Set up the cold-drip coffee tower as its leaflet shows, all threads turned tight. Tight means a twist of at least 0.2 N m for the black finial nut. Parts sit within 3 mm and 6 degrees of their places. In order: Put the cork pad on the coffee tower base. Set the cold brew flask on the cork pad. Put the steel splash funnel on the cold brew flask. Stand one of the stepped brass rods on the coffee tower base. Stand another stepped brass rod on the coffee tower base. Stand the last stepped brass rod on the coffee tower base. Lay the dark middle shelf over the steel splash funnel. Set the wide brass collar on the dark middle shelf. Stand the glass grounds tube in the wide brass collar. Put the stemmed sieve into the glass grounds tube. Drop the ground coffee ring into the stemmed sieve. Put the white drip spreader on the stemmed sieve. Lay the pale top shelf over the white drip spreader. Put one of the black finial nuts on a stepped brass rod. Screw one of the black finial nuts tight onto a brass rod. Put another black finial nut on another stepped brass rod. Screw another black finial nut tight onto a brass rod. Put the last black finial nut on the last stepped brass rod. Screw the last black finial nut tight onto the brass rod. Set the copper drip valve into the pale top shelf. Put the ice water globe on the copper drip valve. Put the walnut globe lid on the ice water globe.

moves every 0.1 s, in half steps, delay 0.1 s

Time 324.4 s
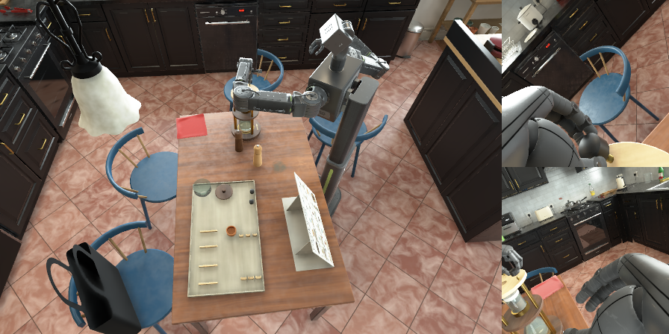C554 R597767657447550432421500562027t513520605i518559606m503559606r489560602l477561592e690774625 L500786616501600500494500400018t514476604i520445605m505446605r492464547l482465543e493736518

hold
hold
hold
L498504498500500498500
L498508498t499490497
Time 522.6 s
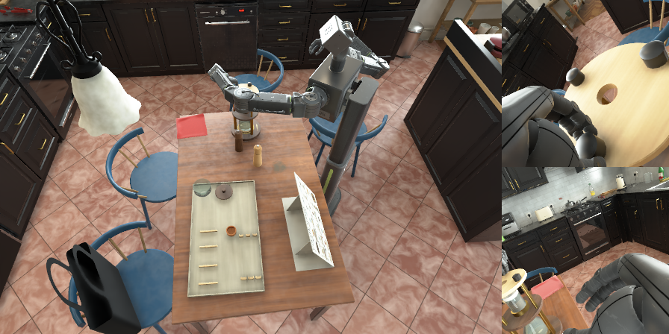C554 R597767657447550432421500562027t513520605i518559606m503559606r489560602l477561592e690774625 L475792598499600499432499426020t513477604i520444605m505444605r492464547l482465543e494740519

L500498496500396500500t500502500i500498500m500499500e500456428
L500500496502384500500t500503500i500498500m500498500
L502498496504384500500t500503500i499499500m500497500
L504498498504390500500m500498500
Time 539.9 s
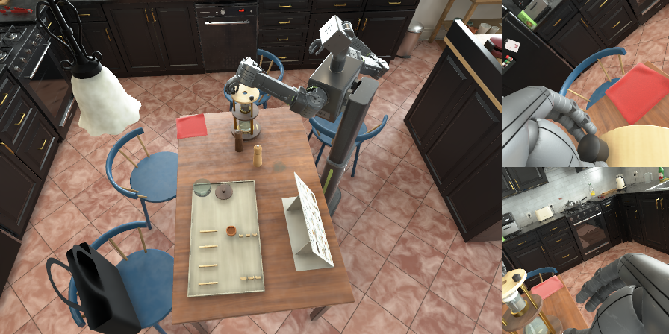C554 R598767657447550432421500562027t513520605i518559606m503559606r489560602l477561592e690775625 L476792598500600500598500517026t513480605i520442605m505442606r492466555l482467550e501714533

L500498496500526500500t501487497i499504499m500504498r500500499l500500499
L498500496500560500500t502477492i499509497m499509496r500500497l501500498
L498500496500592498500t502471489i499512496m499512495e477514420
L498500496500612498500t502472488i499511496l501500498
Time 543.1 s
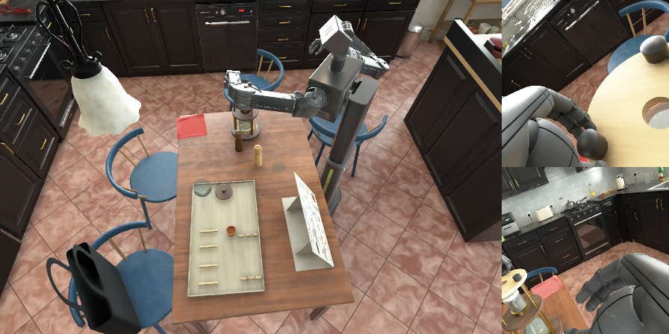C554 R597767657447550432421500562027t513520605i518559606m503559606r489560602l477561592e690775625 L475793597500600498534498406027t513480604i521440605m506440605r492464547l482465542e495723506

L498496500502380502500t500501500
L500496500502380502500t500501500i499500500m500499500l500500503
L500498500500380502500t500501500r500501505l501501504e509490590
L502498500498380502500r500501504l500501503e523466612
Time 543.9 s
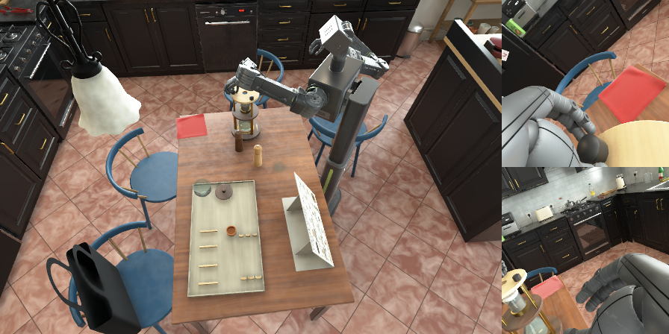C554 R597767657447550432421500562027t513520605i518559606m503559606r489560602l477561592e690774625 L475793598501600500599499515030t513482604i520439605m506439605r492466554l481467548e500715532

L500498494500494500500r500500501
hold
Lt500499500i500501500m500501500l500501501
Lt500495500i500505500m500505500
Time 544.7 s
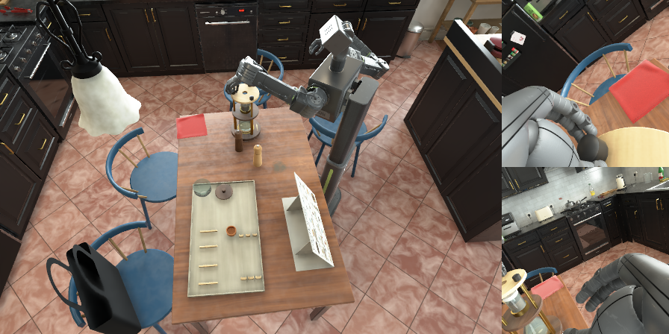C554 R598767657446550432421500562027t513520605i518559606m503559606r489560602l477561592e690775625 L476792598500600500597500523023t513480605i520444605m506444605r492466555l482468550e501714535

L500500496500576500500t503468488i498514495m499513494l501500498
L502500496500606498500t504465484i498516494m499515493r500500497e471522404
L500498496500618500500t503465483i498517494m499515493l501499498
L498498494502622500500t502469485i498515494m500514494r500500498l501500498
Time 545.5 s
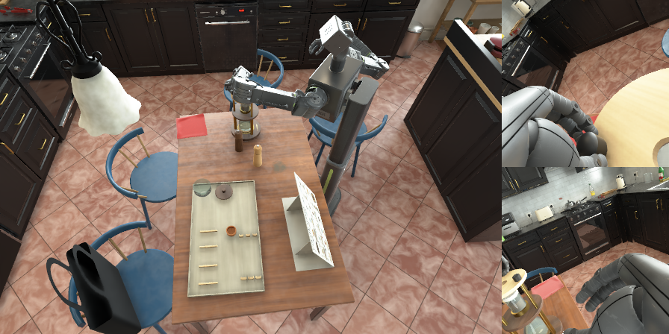C554 R597767657447550432421500562027t513520605i518559606m503559606r489560602l477561592e690774625 L476792597501600498565498424017t515475604i520446605m505446604r492466551l483467546e495720510

L498498496504606500500t497492498i499504499m500503499r500500498l500500498
L498500496504608500500t497494498i499503499m500503499
L498500496502612500500t498494498r500499498l500499499
L498500496502618498500t498492498i499505499m500504499e494568546
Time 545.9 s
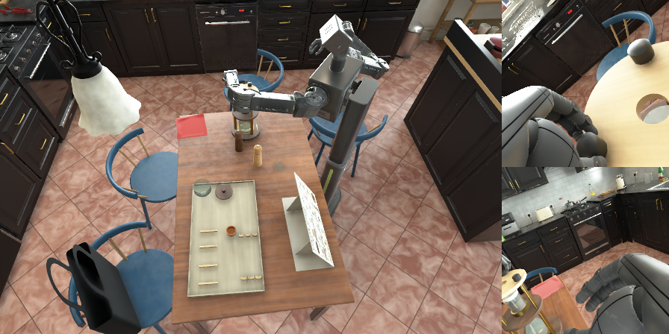C554 R598767657446550432421500562027t513520605i518559606m503559606r489560602l477561592e690774625 L476792597499600498506498400019t514476604i520445605m505445605r492466549l482467544e494728506

L500500496502622498500t498487496i499508498m500507498
L500500498502614496500t499482494i499511497m499509496r499499500l500499500
L502500498502580498500t499482494m499510496
Lt499481494m499511496r499499499
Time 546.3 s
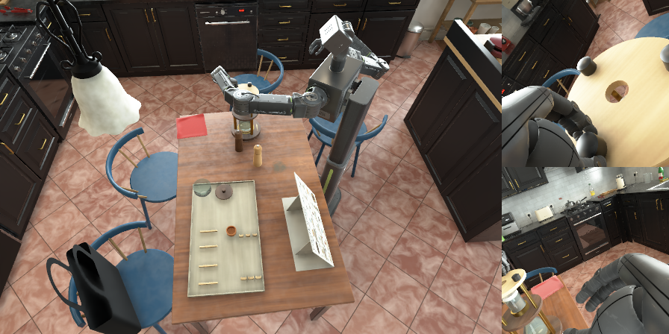C554 R597767657446550432421500562027t513520605i518559606m503559606r489560602l477561592e690774625 L475792597499600499440498420018t514476604i520445605m505445605r492465548l482466543e493739516

Lt498482494m500510497r500499499l500499499
L500498494500504500500t498483494
Lt499485495i498509498m500509497
Lt499486496i499508498m500508497
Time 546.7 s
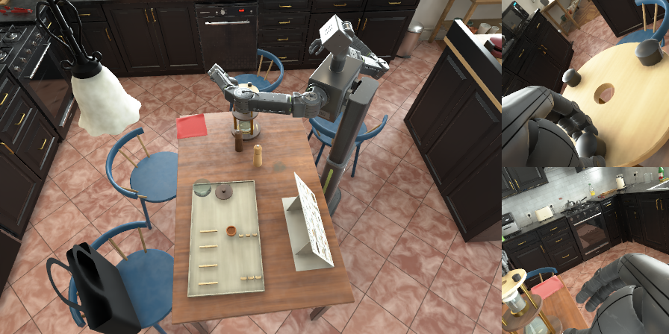C554 R597767657447550432421500562027t513520605i518559606m503559606r489560602l477561592e690774625 L476792597499600500427499432017t513475604i520445605m505445605r491464547l482465543e494740520

L500500498500496500500t499491497i499505498m500505498
L500500498500482500500t500497499i500502499m500502499
L498500496500462500500t500501500i500499500m500499500e496486466
L498500494500426500500t500501500i500499500m500499500
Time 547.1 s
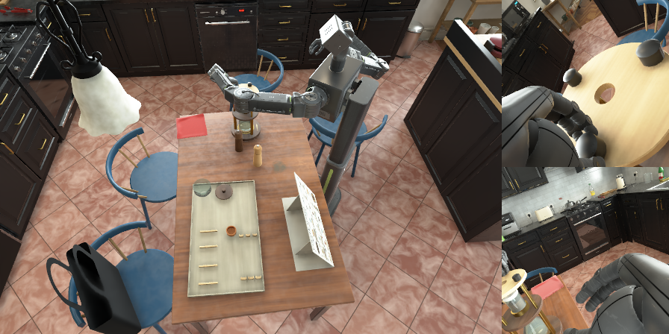C554 R598767657446550432421500562027t513520605i518559606m503559606r489560602l477561592e690774625 L476792598499600500429499430019t512476604i520445605m505444605r492464547l482464542e494740520

L498500494500396500500t500502500i500498500m500498500
L500500496500378500500t500502500i500498500m500498500e504442428
L502498496502376500500t500503500i499498500m500497500
L502498498504382500500t500503500m500498500
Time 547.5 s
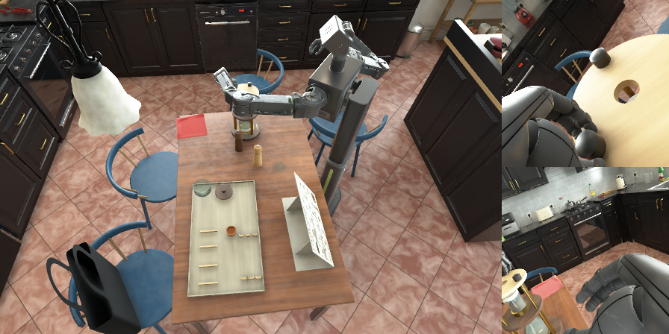C554 R597767657447550432421500562027t513520605i518559606m503559606r489560602l477561592e690774625 L475793597499600497474497403024t512478604i521441605m505441605r492464547l482464542e493734509

L504498498504392500500t500502500i499499500m500499500e512430498
L506498498502392500500e506466508
L504498498502384500500
L500498500502372502500
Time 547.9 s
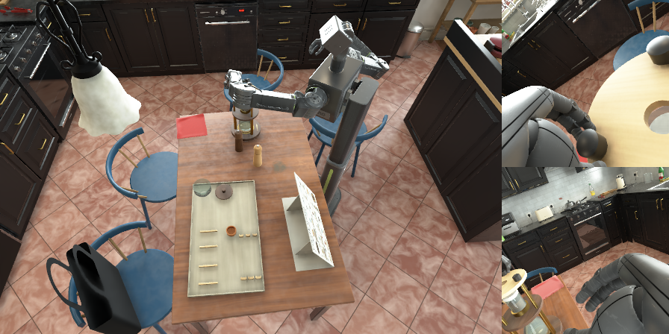C554 R597767657447550432421500562027t513520605i518559606m503559606r489560602l477561592e690775626 L476793597501600498541498409028t512480604i520440605m505439605r492464547l482464542e495722507

L496498500502366504500
L498498500500366504500e509488596
L500498500500366504500e523466618
L502496498498382502500t500501500r500500501l500500501e533454618
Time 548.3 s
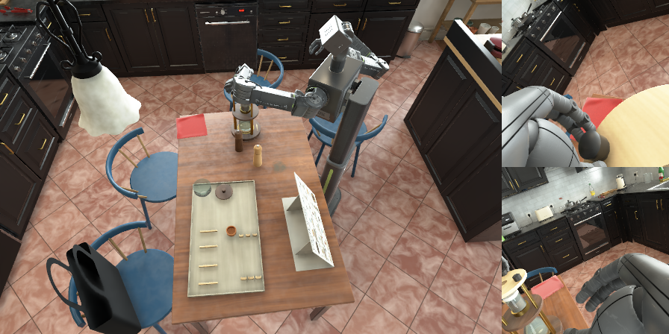C554 R597767657447550432421500562027t513520605i518559606m503559606r489560602l477561592e690775626 L475793597502600500593498463028t512480604i520440605m505439605r492464547l482464542e495722517

L504496498498422502500
hold
L502498496r500501501l500501501
Lr500500501
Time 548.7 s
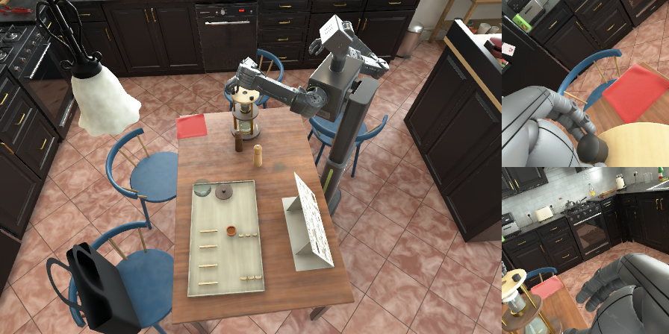C554 R598767658446550432421500562027t513520605i518559606m503559606r489560602l477561592e690774625 L476792598501600500599499515029t512481604i520440605m505439605r492464548l481464543e499716531

Lr500500501l501502503
Lr500500502
Lt500501500i500501500m500501500r500502507l501502506
Li500505500m500505500e504492506
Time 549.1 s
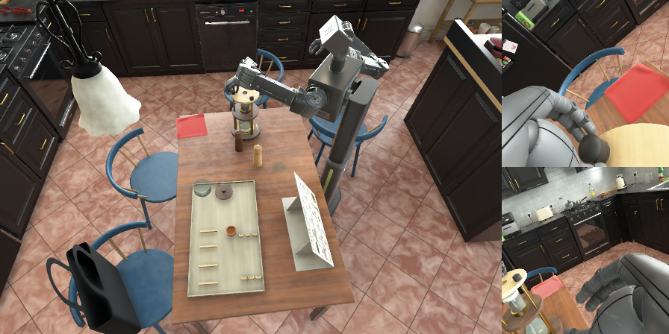C554 R597767657447550432421500562027t513520605i518559606m503559606r489560602l477561592e690774625 L475792597501600500599499516029t512482604i520440605m505439605r492465549l482466546e500716532

Ll500500503
L500498496500506500500i500504500m500505500
L500498496500514500500t501491499i500503499m500502499e502492494
L500498496500544500500t500499500i500501500m500501500
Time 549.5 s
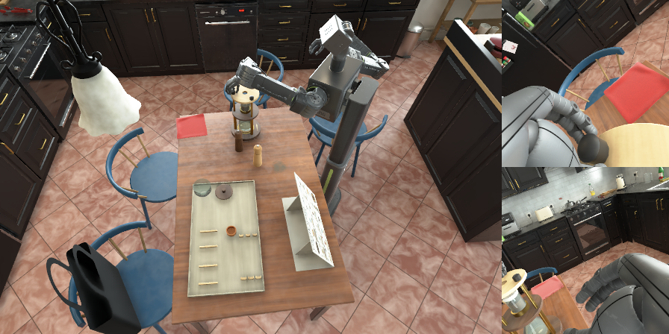C554 R597767657447550432421500562027t513520605i518559606m503559606r489560602l477561592e690774625 L475792597501600500599499515025t512482604i520445605m505444605r492467555l482467550e500715532

L502500496500580500500t500499500e482508430
L500500496502606500500t501486497i499507499m500507498r500500499l500500499e473526402
L500500494502618500500t503471489i498515495m500514494r500500497l500500498
L500498496502622500500t504465483i497519492m499517491l501500498
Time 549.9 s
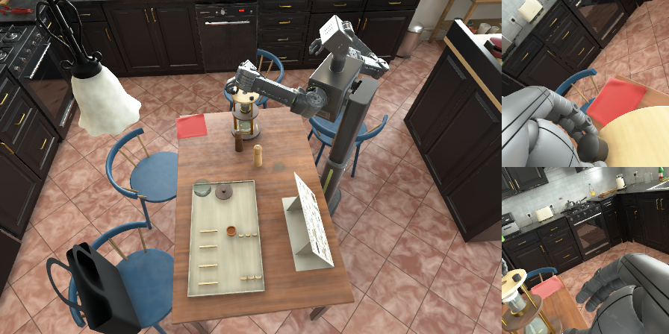C554 R598767657447550432421500562027t513520605i518559606m503559606r489560602l477561592e690775625 L475792598501600499597499477020t513479604i520445605m505446605r492467555l482467550e498716523

L502498496502622500500t503470487i498517493m499513494l501500498e489530418
L502498498502618500500t502475490i498516494m500512495r500500498l501499498
L500498496504614500500t501480493i499515496m502508497r500500498
L498498498504610500500t500485495i498511497m502506498r500500498l500500498e490564468
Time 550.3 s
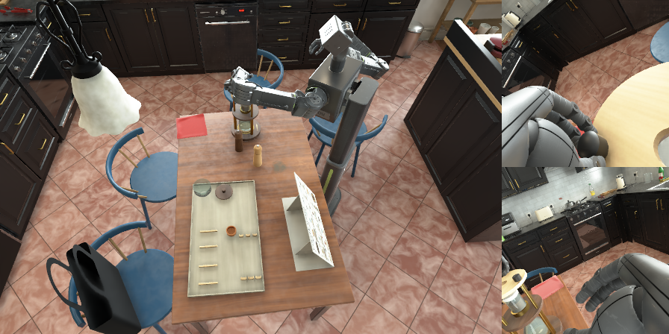C554 R597767657447550432421500562027t513520605i518559606m503559606r489560602l477561592e690775625 L476793597500600498558498418016t513476603i520445605m503450604r492467552l483467547e495720509

L498498498504612500500t499490497i499509498m501504499r500500498l500500498
L500498496502616500500t499495499i499506498m501502500r500500498
L500498496502620498500t499497500i499505499m500501500r500499498l500500498
L502498496504604498500t499498500l500499499
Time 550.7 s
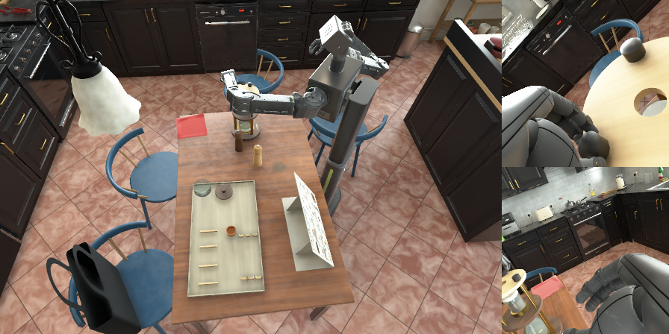C554 R597767657446550432421500562027t513520605i518559606m503559606r489560602l477561592e690775625 L475792597499600498495498400017t513477604i521445606m505448605r492467550l482466545e493732506

L504498496504566496500t499499500i499504499m501500500r500498500l500499500
L504500496502530498500t499499500m500499500r500499501l500500502
Lt499500500r500500502
Li500503499r500501503l500501502
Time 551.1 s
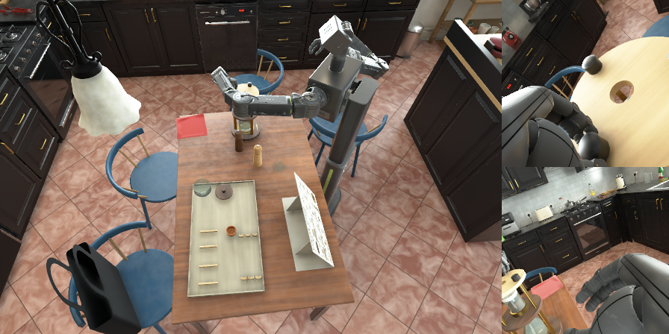C554 R597767657447550432421500562027t513520605i518559606m503559606r489560602l477561592e690775625 L475792598500600500450500413019t512478604i520445606m505448605r492465549l482466545e493740512

Ll500501502
L500498496500492500500i500502500r500500501l500500501
L502498496500478500500t501500500i499500500r500500499l500500499
L502498494500452500500t500501500i500499500m500499500e502476466
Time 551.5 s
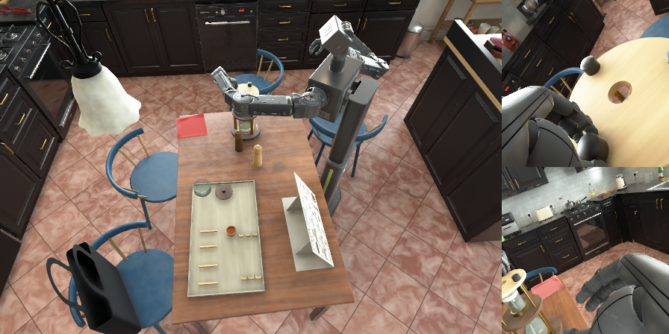C554 R597767657447550432421500562027t513520605i518559606m503559606r489560602l477561592e690775625 L475792598500600500450500413020t512479605i520445606m505447605r492466552l482467547e493740512

L504500494500418500500t500502500i500499500m500498500
L502498496500394500500t500503500i500498500m500498500r500499499
L502498498502384500500t500504500i500497500m500498500
L502498498502384500500i499494499m500495499r500500501l500500501e508434498
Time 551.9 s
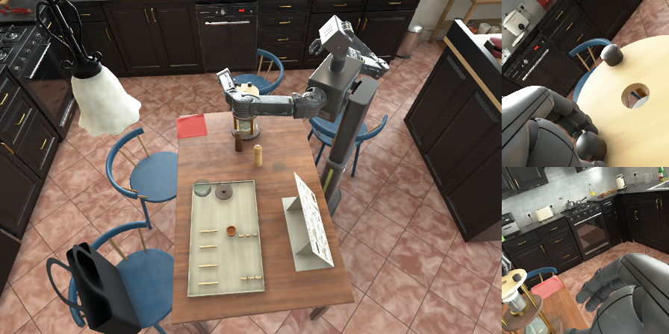C554 R598767657447550432421500562027t513520605i518559606m503559606r489560602l477561592e690775625 L476793597499600498489498401024t512480605i520443606m505443606r492466551l482467546e493733506

L504500500502382500500t501501500m500495499r500501502e504460516
L502498502502376502500m500497500r500501504
L498498502502372502500l500500501
L498496502502370504500r500500503l501501503e502490576
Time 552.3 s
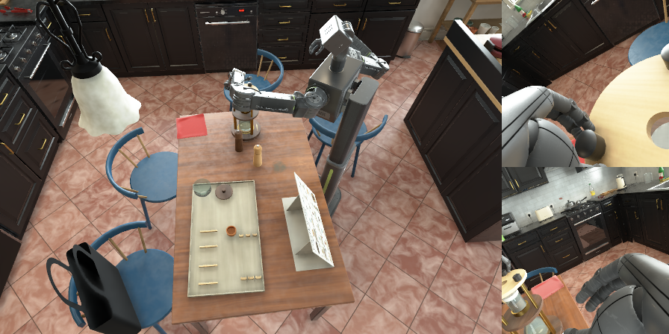C554 R597767657447550432421500562027t513520605i518559606m503559606r489560602l477561592e690774625 L476793597501600498557497418031t512483604i519439605m505439605r492466552l482467547e494725507

L498498502500370504500i500501500e511476598
L500496500500380504500e523456612
L500496498498416504500l500500501
hold
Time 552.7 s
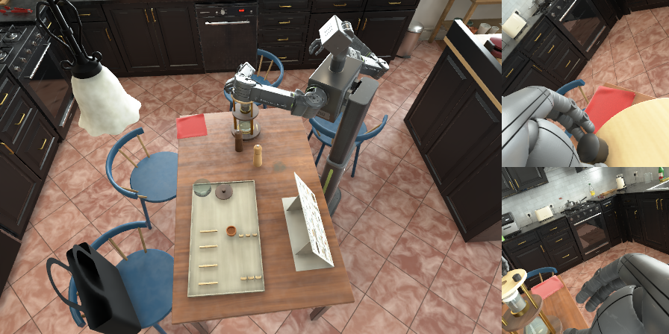C554 R597767657447550432421500562027t513520605i518559606m503559606r489560602l477561592e690775625 L475793598502600500598499480031t513482604i519438605m505439605r492466555l482468549e496721521

hold
hold
hold
hold
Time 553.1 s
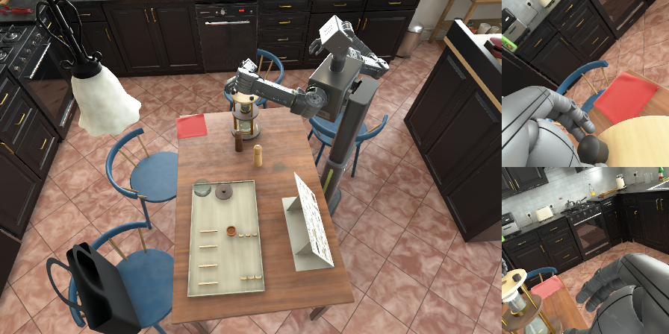C554 R597767657447550432421500562027t513520605i518559606m503559606r489560602l477561592e690775625 L475792598500600499600500499031t513482604i519439605m505439605r492466555l482468550e497719527

L502500500500498500500e502494506
L502500500500484500500e508488522
L502498500502472500500e514482536
L502498500500474500500
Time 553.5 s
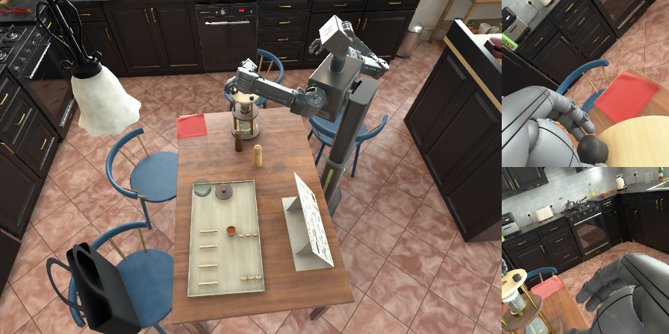C554 R597767657447550432421500562027t513520605i518559606m503559606r489560602l477561592e690774625 L475793598500600499600500501031t513482604i519439605m505439605r492466555l482468550e498718528

hold
hold
hold
hold
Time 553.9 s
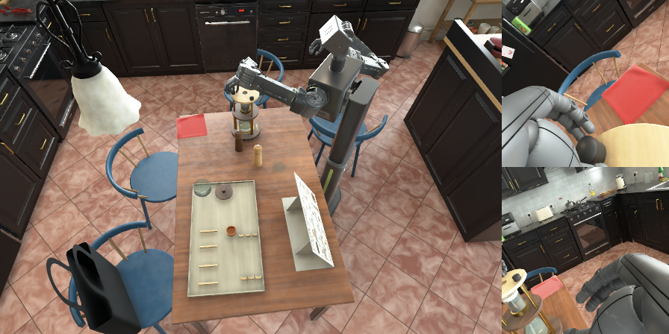C554 R597767657447550432421500562027t513520605i518559606m503559606r489560602l477561592e690775625 L475792598500600499599500513031t513482604i519439605m505439605r492466555l482468550e500716532

hold
hold
L500498496
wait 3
Lt500497500i501501501m500503500
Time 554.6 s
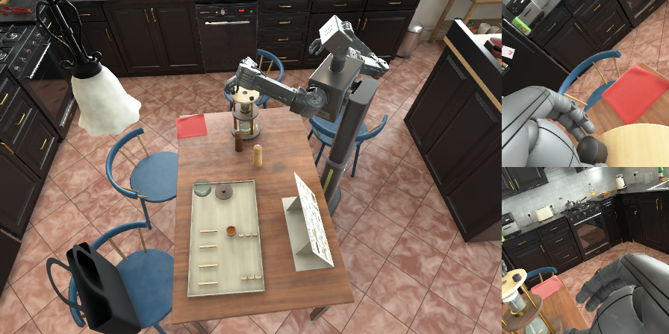C554 R597767657447550432421500562027t513520605i518559606m503559606r489560602l477561592e690775625 L475792598500600499599500512031t513482604i519439605m505439605r492466555l482468550e500716532

Lt500492500i501507501m500505500
Lt500495500i500510500m500505500
Lt500501500i500506500m500505500
Lt500501500i500505500m500505500
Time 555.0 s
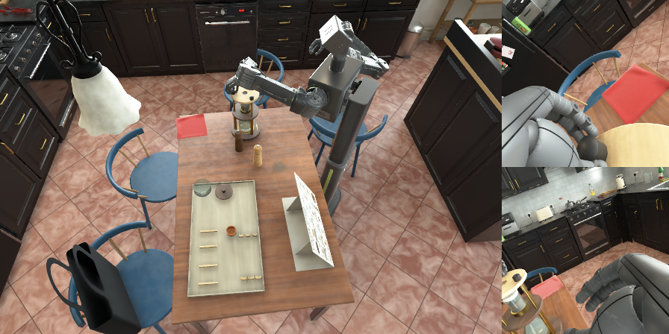C554 R598767657446550432421500562027t513520605i518559606m503559606r489560602l477561592e690775625 L475792598500600499599500512022t513479605i520446606m505444605r492466555l482468550e500716532

Lt500496499i500502499m500501499
Lt501489497i499505498m500503498r499500499l500499499
Lt501483496i499506498m500505498r500500497l501500498
L502500496502502500500t501483496i499506498m500506498
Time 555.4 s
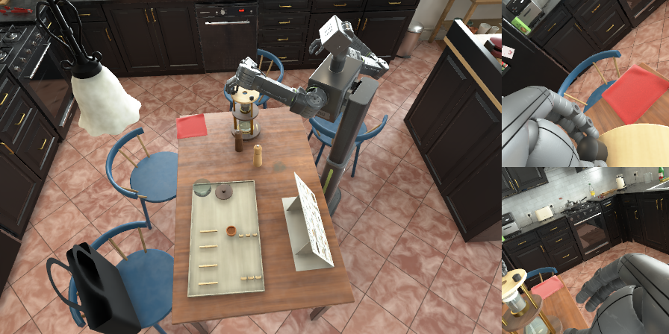C554 R597767657447550432421500562027t513520605i518559606m503559606r489560602l477561592e690775625 L475792598501600499599500512019t513479604i520448605m505446605r492466555l482467549e500716532

L500498496502514500500t502483495i499507497m500507497l501500498
L500498496500528500500i498508497r500500498l500500498
L500498496500540500500t501483495r500500498l500500498
L500498496500544500500t501482494i498508498m500508497r499500498l500500498e494494468
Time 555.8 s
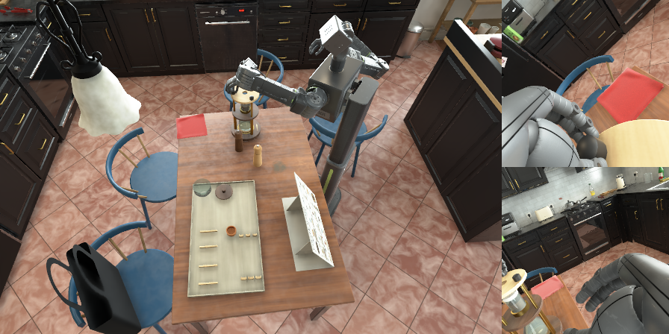C554 R597767657447550432421500562027t513520605i518559606m503559606r489560602l477561592e690775625 L475792598500600499600500502018t514478604i520448605m505447604r492466552l483467547e499716530

L500498496500544500500t500479493i499510497m500508497r500500498l500500498
L500498496500542500500t500477492i499511496m500509496r500500498
L500498496502530500500r500500498l500499498
Lr500499498
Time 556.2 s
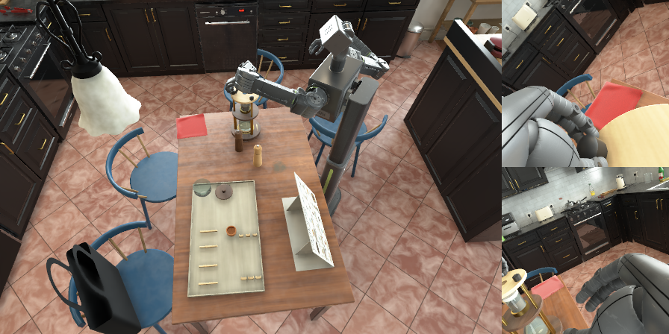C554 R598767657446550432421500562027t513520605i518559606m503559606r489560602l477561592e690774625 L476792598500600499597500477017t514477604i520448605m505447604r492466549l482467545e498716524

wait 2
Lt499482494i498508497m499507497l500499500
L500498496500498500500t500494498i499503499m500502499l500499500
L500498496500496500500t500501500i500499500m500499500l500501500
L500498496500490500500t500501500l500501500
